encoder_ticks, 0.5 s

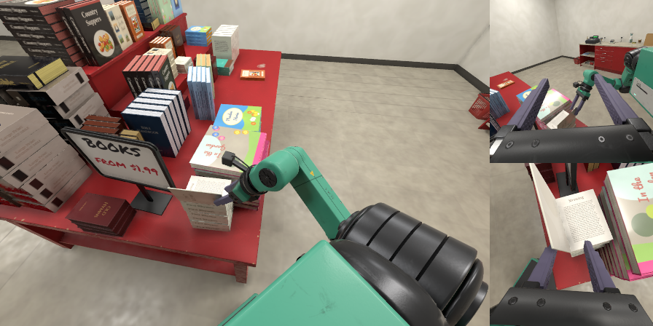R joints -17 23 17 134 -134 85 -16, 397 -168 272, 52 31 -80, 43 -90 -7, 44. L joints 40 43 -8 99 -49 82 -48, 393 98 621, -3 -100 -7, -100 3 1, 80. Torso joints 885. Camera 116 -45 755, 54 -38 -75, -58 -82 0
1853,2311,2240,3576,519,3015,1869,44,2506,2539,1957,3173,1485,2983,1502,80,885

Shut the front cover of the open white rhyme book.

1901,2237,2243,3506,464,3007,2026,44,2505,2540,1959,3174,1486,2983,1502,80,885
